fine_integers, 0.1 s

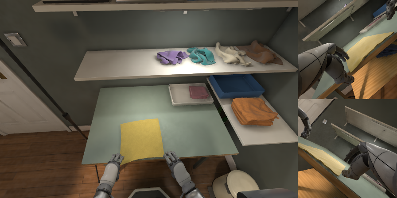R 328 -118 862, 71 29 -65, 60 24 76, 30, tips 15 28 134, 24 74 135, 7 74 135, -11 75 132. L 318 146 839, 45 -9 -89, -87 18 -46, 62, tips 12 -11 134, 25 -90 135, 7 -90 135, -11 -90 131. Base. Camera 128 -3 1623, 65 -4 -76, -6 -100 0
32768,-11775,86239,13947,20641,9588,3004,1483,2783,13406,2439,7380,13535,664,7433,13491,-1116,7475,13153,31775,14585,83865,-17599,21621,-5303,6199,1216,-1149,13412,2503,-8980,13502,683,-8956,13513,-1147,-9020,13110,0,0,0

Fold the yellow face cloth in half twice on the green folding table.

34865,-11469,87396,14601,20904,8783,3101,1430,2750,13417,2435,7377,13537,661,7442,13453,-1113,7482,13150,33587,14700,85318,-17830,21594,-5084,5056,1318,-1811,13412,2502,-8217,13502,683,-8293,13514,-1146,-8357,13111,-20,0,0
